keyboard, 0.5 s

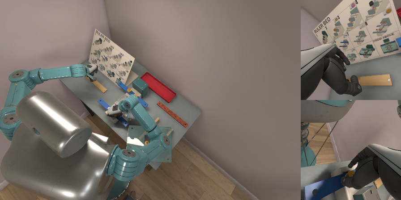R -154 1019 378, 0 100 1, -100 0 2, 17, tips 16 24 124, 15 70 125, 6 43 74. L -309 969 645, 0 100 0, -19 0 -98, 21, tips 17 -22 106, 17 -72 107, 6 -43 74. Base. Camera 1120, 6 90 44, 100 -7 0

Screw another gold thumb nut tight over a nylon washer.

R> d18 w28
